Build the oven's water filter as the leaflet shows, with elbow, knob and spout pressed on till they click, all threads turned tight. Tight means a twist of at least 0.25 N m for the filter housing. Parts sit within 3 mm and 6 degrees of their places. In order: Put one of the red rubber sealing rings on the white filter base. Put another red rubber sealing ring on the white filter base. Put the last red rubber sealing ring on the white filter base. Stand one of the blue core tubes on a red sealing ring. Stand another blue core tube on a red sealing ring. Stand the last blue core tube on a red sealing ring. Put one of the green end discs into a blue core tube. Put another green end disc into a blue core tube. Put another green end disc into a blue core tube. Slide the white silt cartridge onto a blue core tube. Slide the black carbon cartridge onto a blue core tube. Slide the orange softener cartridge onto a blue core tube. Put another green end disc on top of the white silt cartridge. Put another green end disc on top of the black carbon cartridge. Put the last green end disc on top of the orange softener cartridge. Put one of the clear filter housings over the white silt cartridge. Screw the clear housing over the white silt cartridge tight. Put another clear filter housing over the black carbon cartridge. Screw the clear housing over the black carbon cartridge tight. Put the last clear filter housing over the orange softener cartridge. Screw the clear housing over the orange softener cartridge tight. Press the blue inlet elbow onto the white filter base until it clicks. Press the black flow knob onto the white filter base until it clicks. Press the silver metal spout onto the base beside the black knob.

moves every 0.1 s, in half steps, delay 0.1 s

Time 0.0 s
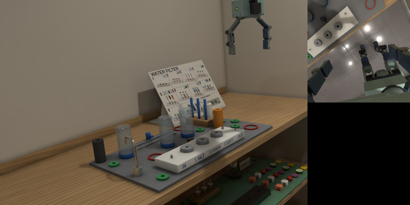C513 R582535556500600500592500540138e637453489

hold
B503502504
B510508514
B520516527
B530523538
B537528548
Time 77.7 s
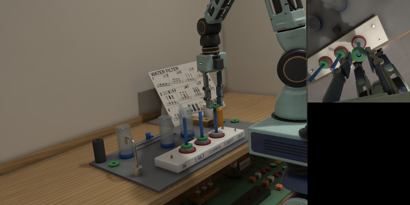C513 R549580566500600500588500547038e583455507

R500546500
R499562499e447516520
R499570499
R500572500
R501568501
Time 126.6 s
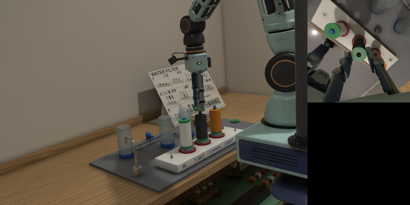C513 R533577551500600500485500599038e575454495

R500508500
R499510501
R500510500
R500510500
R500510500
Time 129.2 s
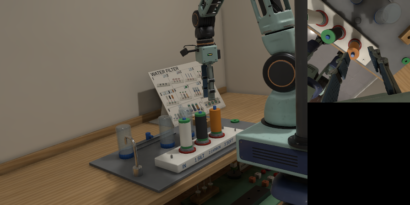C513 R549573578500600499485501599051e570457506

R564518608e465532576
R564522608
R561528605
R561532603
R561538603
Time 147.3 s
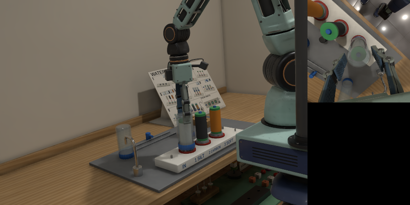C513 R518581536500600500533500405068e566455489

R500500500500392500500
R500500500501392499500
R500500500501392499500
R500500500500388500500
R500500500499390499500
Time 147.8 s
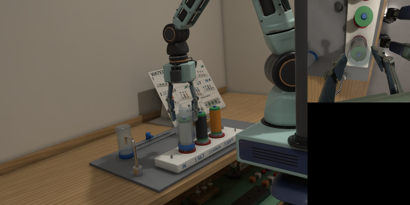C513 R518581536500600500598500479068e568455491

R500500500499390499500
R500500500500390500500
R501500501500390500500e501500499
R501500501500388500500
R499500499500390500500
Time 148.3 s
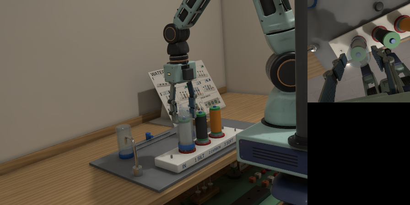C513 R518581536500600500567500574068e568455492

R500500500500392500500
R500500500500390500500
R500500500500390500500
R500500500501390499500
R500500500501390499500
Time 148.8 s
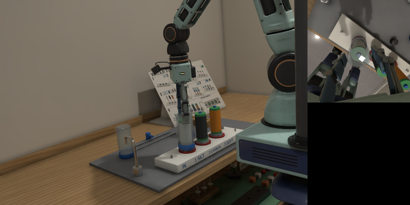C513 R518581536500600500471500596068e570455493

R500500500500390500500
R500500500500390500500
R500500500500390500500
R500500500500400500500
R500500500500416500500
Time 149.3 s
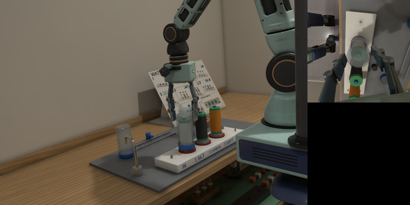C513 R518581536500600500404500527068e570455494

R500500500500436500500
R500500500500458500485
R500500500500482500500
R500500500500494500500
hold
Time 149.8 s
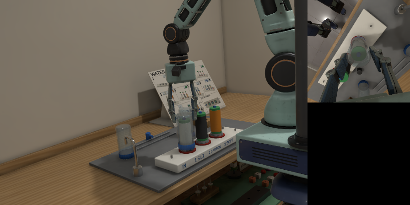C513 R518581536500600500400500493057e571455494

hold
hold
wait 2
R500500500500526500500
R500500500500554500500
R500500500500580500500
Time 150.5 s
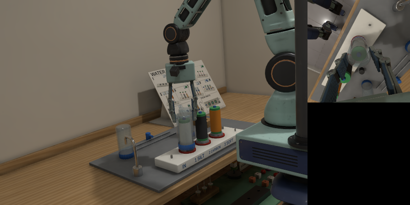C513 R518581536500600500401500512057e571455494

R500500500500600500500
R500500500500610500500
R500500500500612500500
R500500500500612500500e491500492
R500500500500610500500
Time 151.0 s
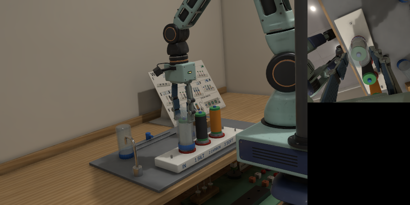C513 R518582536500600500457500590057e569455493

R500500500500610500500
R500500500500612500500
R500500500500612500500
R500500500500610500500
R500500500501610501500
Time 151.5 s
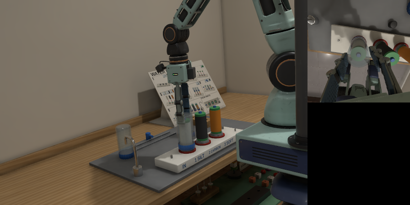C513 R518582536500600500555500583057e568455492

R500500500501610501500
R500500500500610500500
R500500500500610500500
R500500500500610500500
R499500499500612500500
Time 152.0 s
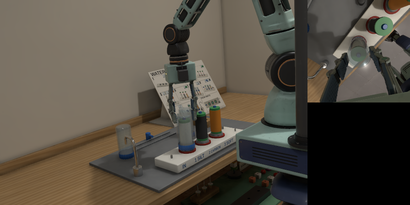C513 R518582536500600500600500495057e567455491

R499500499500610500500e491502489
R500500500500608500500
R499500499500612500500
R500500500500608500500
R499500499500598500500
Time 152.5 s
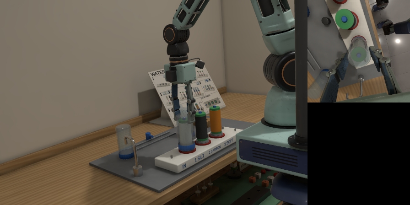C513 R518582536500600500546500411057e565455489

R499500499500584500500
R499500499500564500500
R500500500500540500510
R500500500500520500500
hold
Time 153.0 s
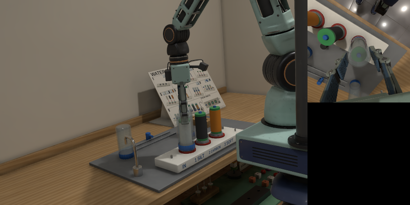C513 R518582536500600500496500400064e565455488

R500500500
hold
hold
R500500500500474500500
R500500500500446500500
R500500500500420500500
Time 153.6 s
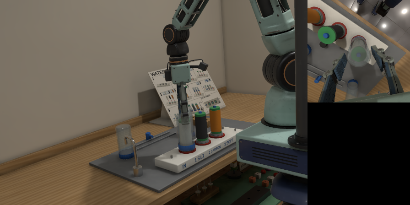C513 R518582536500600500516500401067e565455488

R500500500500402500500
R500500500500390500500
R500500500500388500500
R500500500500392500500
R500500500500390500500
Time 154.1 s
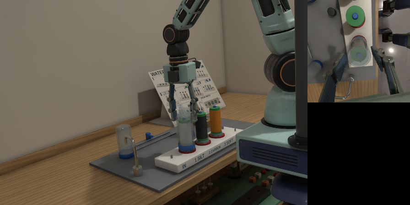C513 R518582536500600500591500459067e567455490

R500500500500390500500
R500500500500390500500
R500500500500390500500
R500500500500390500500
R500500500500390500500
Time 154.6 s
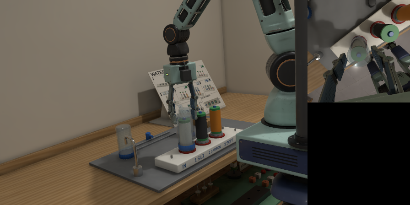C513 R518582536500600500582500557067e568455492

R500500500500388500500e497500500
R500500500501390499500
R500500500501390499500
R501500501500390500500
R501500501499390499500
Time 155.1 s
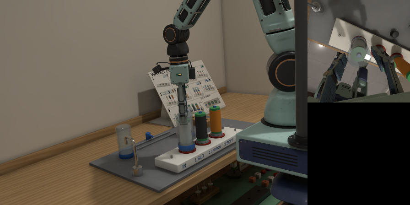C513 R518582536500600500491500600067e569455493

R500500500500390500500
R497500500500390500500
R500500500500390500500
R500500500500392500500
R500500500500400500500
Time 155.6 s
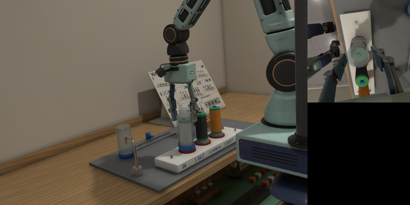C513 R518582536500600500410500544067e570455494

R500500500501414499500
R500500500501438499500
R500500500500460500486
R500500500499480501500
hold
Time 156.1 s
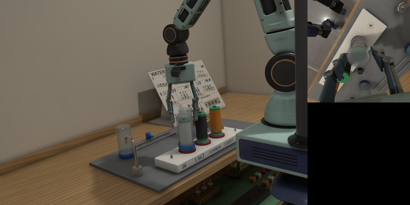C513 R518582536500600500400500493059e570454495

R500500500500500500500
hold
hold
R500500500500500500495
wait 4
R499500499500526500500
R499500499500554500500
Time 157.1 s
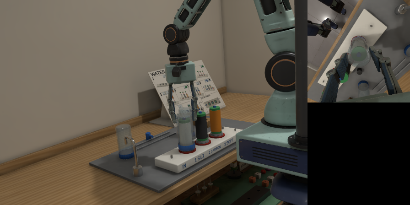C513 R518582536500600500400500500057e570454495

R499502499500580500500
R499502499500600500500
R500502500500610500500
R500502500500610500500
R499502499500610500500
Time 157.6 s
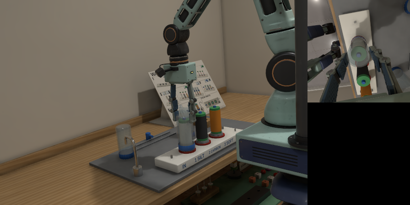C513 R518582536500600500438500579057e569455494

R499502499500610500500e494502489
R499502499500612500500
R499502499500610500500
R500502500500610500500
R500502500501610501500
